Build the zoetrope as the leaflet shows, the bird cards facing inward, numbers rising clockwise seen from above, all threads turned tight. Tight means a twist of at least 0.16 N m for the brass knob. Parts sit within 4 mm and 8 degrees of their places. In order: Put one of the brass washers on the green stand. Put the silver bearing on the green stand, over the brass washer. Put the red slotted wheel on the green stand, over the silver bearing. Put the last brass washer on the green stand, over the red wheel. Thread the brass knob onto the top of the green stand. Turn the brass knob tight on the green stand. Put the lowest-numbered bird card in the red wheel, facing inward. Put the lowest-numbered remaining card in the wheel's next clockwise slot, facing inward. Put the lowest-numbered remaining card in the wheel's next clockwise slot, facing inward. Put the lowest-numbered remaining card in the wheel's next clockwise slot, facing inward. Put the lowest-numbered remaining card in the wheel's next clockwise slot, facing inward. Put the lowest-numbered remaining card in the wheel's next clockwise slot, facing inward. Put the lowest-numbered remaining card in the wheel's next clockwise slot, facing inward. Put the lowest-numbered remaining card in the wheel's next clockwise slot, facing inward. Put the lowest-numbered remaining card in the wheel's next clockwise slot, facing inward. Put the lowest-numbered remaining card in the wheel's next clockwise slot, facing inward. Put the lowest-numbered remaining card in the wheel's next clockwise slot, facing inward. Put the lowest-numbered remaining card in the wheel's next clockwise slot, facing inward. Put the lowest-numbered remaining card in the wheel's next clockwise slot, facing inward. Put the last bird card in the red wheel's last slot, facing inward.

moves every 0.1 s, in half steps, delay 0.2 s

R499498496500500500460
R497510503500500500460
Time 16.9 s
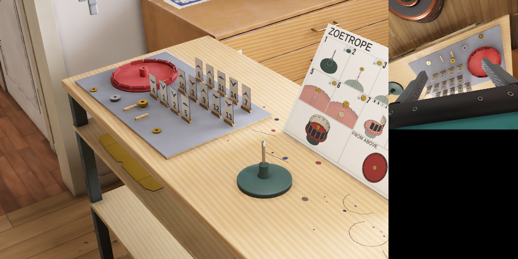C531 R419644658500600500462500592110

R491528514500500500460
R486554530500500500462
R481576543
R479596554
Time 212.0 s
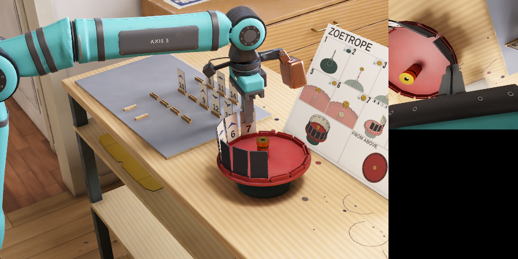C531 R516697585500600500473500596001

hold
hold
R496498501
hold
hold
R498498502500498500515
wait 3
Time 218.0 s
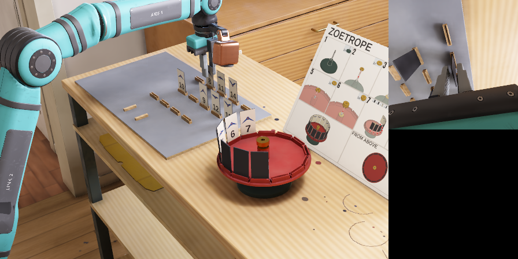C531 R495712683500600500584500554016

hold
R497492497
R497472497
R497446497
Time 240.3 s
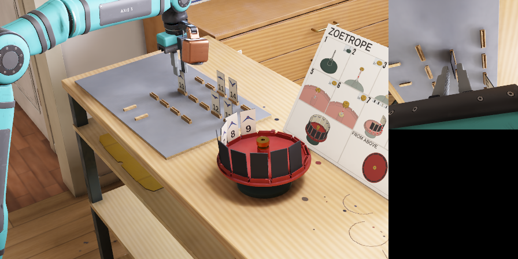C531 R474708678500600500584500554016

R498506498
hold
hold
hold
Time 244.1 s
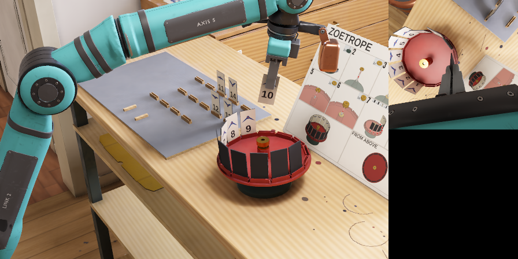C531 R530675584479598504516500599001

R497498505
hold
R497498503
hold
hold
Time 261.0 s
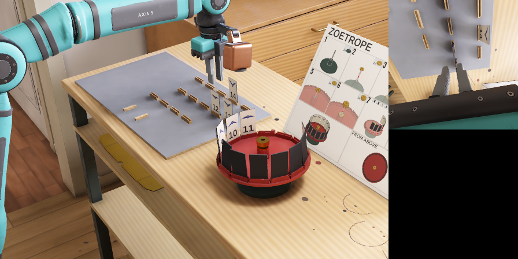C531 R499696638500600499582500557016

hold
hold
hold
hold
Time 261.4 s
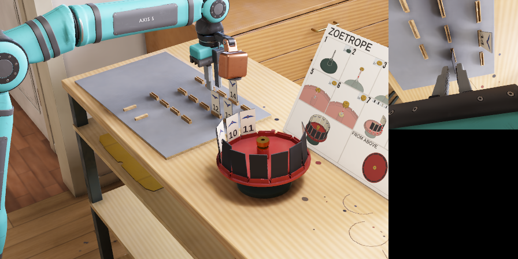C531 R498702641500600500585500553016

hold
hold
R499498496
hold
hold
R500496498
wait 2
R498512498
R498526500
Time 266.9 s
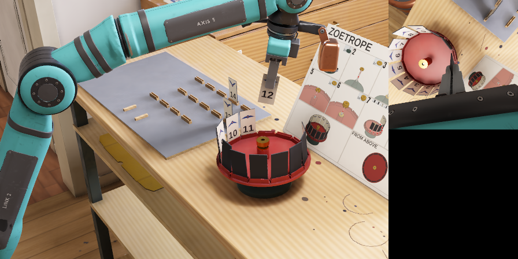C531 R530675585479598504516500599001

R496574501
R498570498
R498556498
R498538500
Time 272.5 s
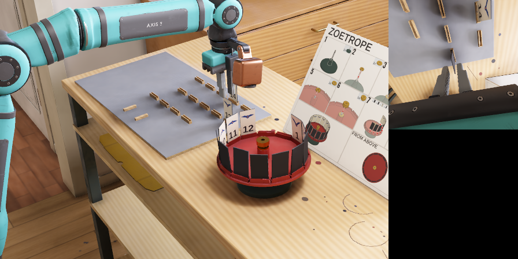C531 R506701628500600500584500554016

R498512498
R498528498
R500540498500498500500
R500542498
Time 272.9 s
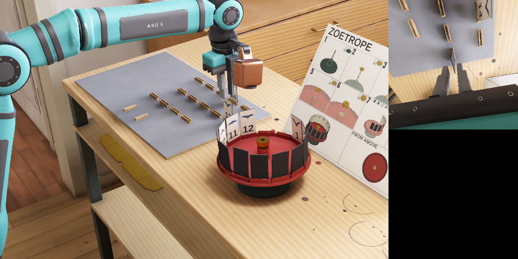C531 R506703628500600500584500554016

R500538498
R498530498
R498516498
hold
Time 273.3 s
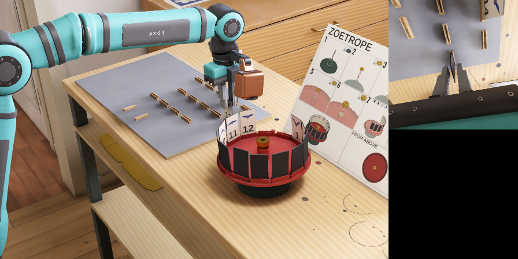C531 R506710628500600500584500554016

hold
hold
R498498500500500500484
hold
hold
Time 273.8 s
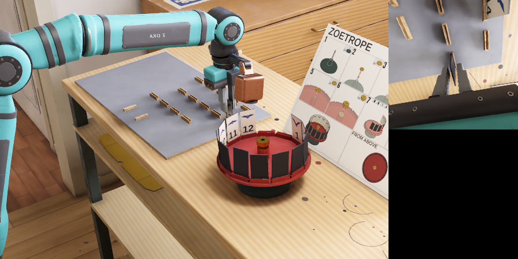C531 R506712628500600500584500554016

hold
R500484498
R500462498
R500428498
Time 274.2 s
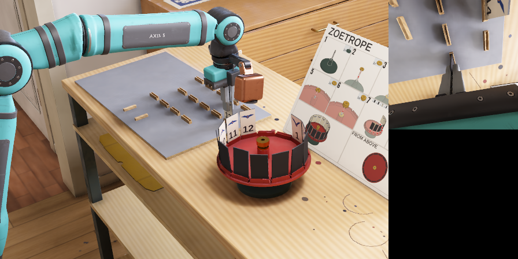C531 R506712628500600500584500554002

R498398498
R505380487502494502500
R516376463505480503500
R535396430508460506500
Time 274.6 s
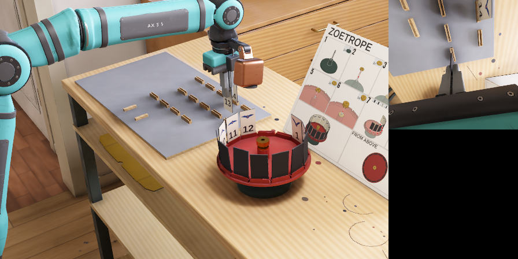C531 R506699628500600500584500554001

R551424400510440510500
R563450379514424515500
R566464368512416518500
R563470371510418518500
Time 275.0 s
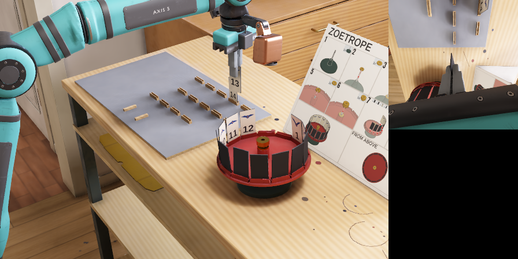C531 R513681615495600504567500575001

R557472380505430515500
R549478399505450511500
R538486422502472508500
R523492450501488504500
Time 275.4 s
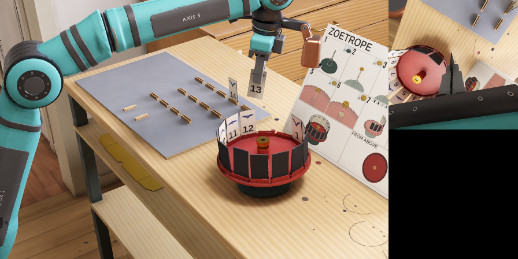C531 R525676593482598505524500597001

R511496475
hold
R498498498498500500500
hold
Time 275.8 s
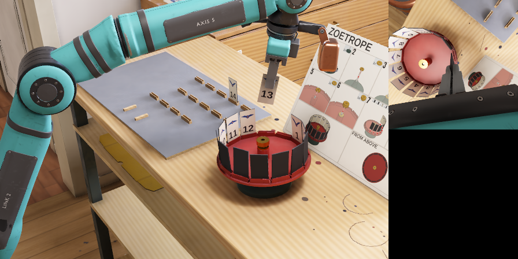C531 R530675584479598504516499599001

hold
R497518503
R497538503498498498500
R497564503
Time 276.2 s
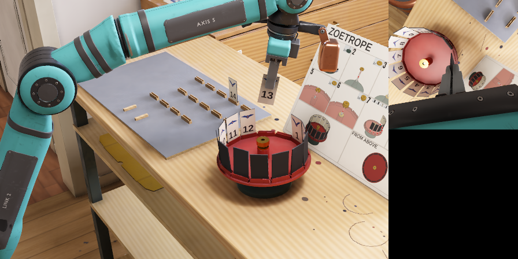C531 R530675584479598504516500599001

R496574501
R496570501
R496556501
R498538500
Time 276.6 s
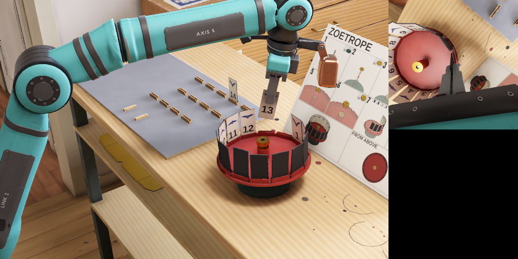C531 R529687584479598502515501599001

R498526500
R498518500
R498512500
R500506500500502500500
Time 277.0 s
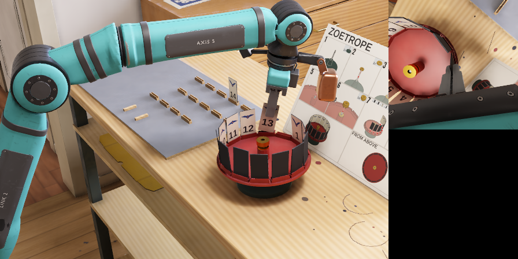C531 R529694585479598503515501599001

R502502500500504498500
R498502498498506490500
R492502500495504479500
R486502501495504470500
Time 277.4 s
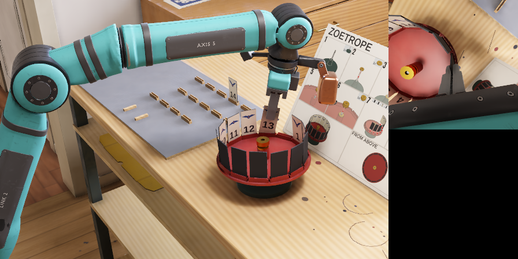C531 R530696585480598503517500599001

R484502502492500467500
R484502504495494477500
R482504504497484486500
R474504502499470496500
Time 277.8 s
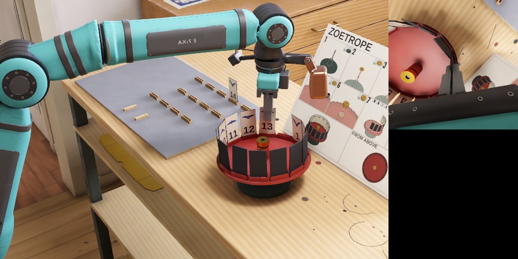C531 R528696585497600501518500598002

R461504501500456498500
R452504498498448500500
R450506497498446500500
R460506495498456500500
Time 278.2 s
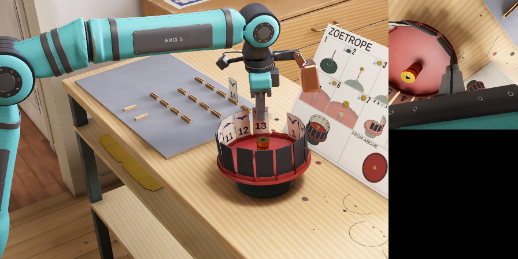C531 R523696585500600500499500600002

R472506494500470500500
R485506497500484500500
hold
hold
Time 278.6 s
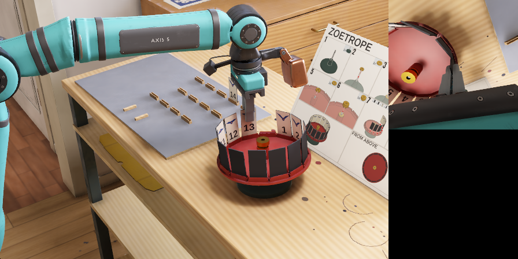C531 R517696584500600500474500597001

hold
R498484498
R498464498500500500500
R498440498497500507500
R496428499495498515500
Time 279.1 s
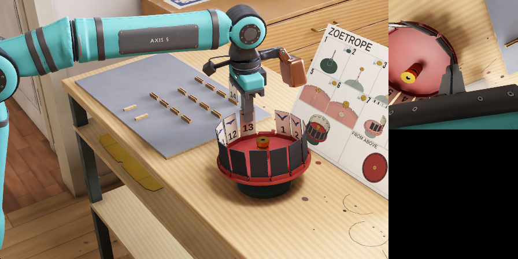C531 R516696584500600500473500596001

R502426502493498522500
R507430505494498526500
R509438504493500524500
R509448504494500518500
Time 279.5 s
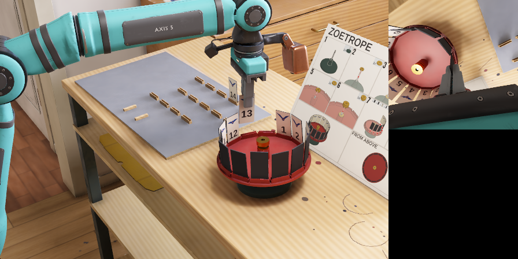C531 R516685584492600497472500596001

R505466503496500511500
hold
hold
hold
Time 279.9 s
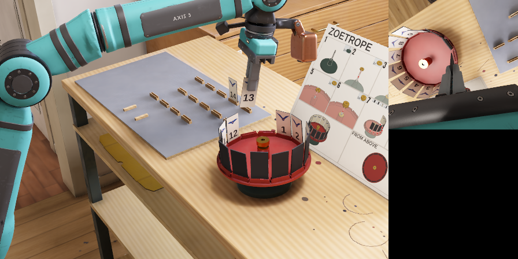C531 R518676585482598494472501596001

hold
hold
hold
R496498501
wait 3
R498516502
R498538502
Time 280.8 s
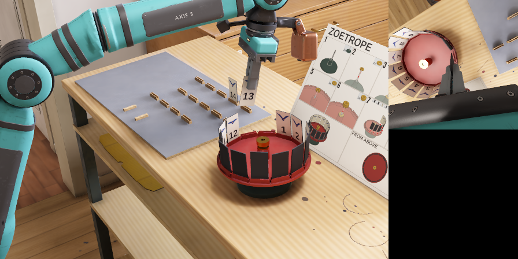C531 R518675585480598494472500596001

R498562500
R498572500
R498566500
R498550500
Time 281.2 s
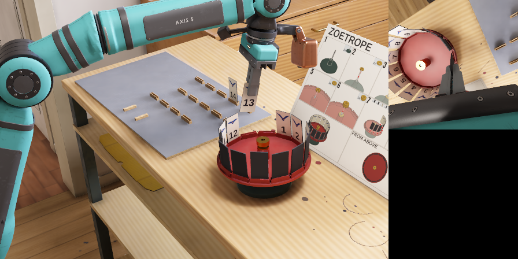C531 R518681585480598494472500596001

R498528500
R498514500
hold
hold
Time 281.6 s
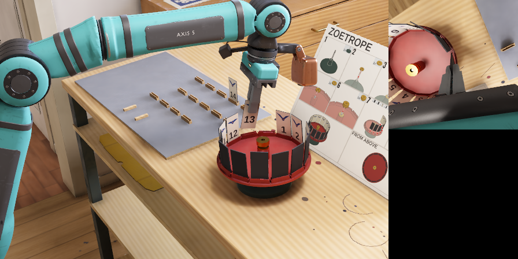C531 R519692585480598494472500596001

hold
R498498498502498500500
R498500498
R498506498
R498512498
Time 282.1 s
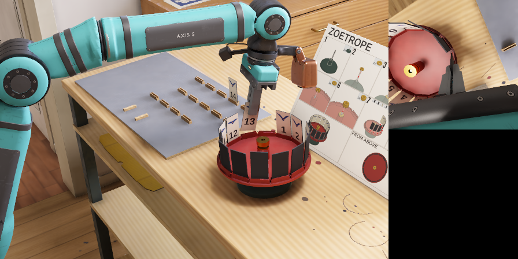C531 R519693585480598494471500596001

R498514498
R498512500
R500506502500504500500
R500502502500506498500
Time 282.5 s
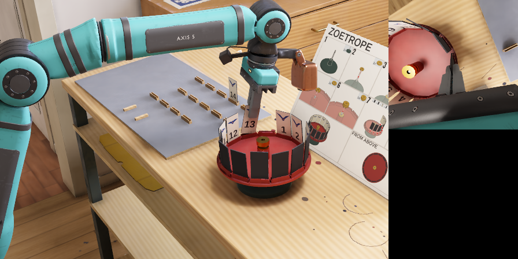C531 R519695585480598494471499596001

R498500500502506489500
R491500498505504478500
R487502497507502470500
R487502497509502467500
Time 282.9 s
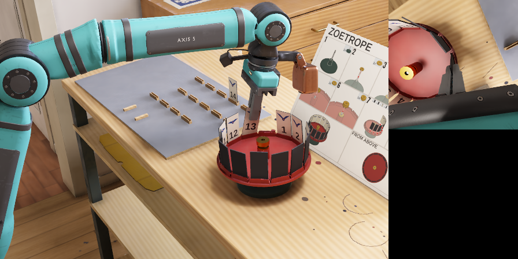C531 R519696585481598495473500596001

R491502498505502476500
hold
R498500500
hold
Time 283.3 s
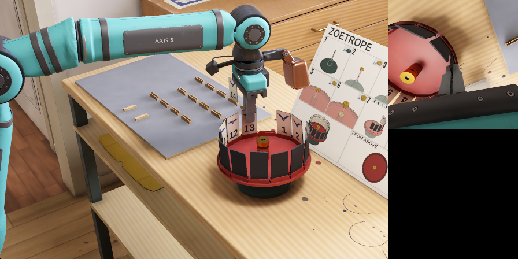C531 R517697585499600500475500597001

hold
hold
R498498500500500500515
hold
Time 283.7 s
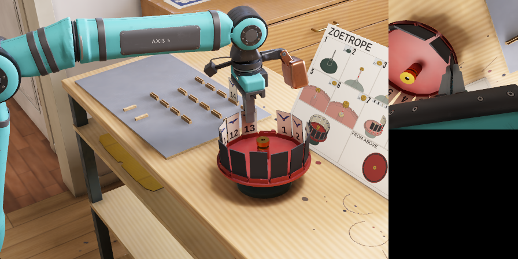C531 R517697585500600500475500597001

hold
hold
R496496501
R496482501
R498460500
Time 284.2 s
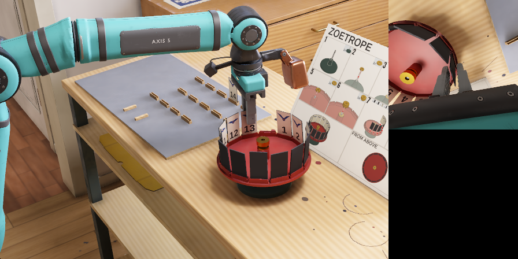C531 R517697585500600500475500597016

R498432509502502500500
R495412524500508500500
R493416559500524500500
R490436599500540500500
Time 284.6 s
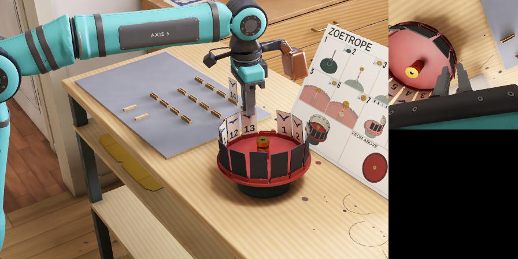C531 R517689585500600500476500597016

R488466628500556500500
R487486640500564500500
R485500643500570500500
R485512641502574500500
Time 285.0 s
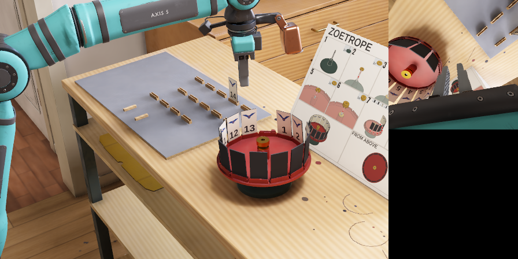C531 R516679603500600500502500600016

R486526638502576500500
R486538637502576500500
R487550632500574500500
R488558628500568500500
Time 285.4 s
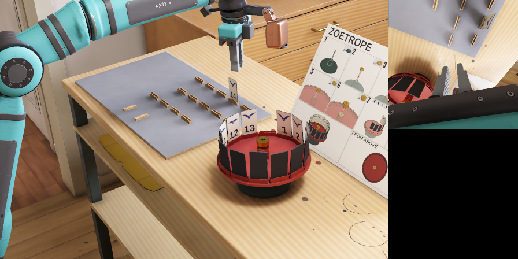C531 R513682628501600500546500589016

R489562613500558500500
R491562596502546500500
R493556567502530500500
R495546540502516500500
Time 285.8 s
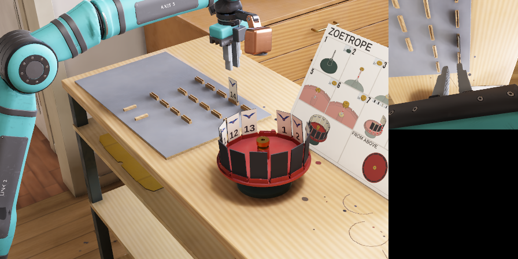C531 R511693651501600499578500563016

R496530517
hold
hold
R500498498
